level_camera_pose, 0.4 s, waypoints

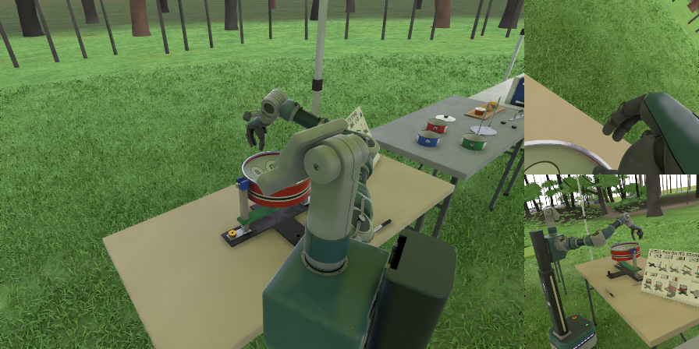R -28 543 1111, 4 100 2, -58 1 82, 36, tips 15 21 124, 24 72 125, 7 73 125, -10 41 64, -22 40 57. Base. Camera 822, -1 52 85, 100 1 0
R493636528504600502442501582036t500500500i500500500m500500500r500500500l500500500 B500500500

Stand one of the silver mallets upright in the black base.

R493634528r500500501l500500502
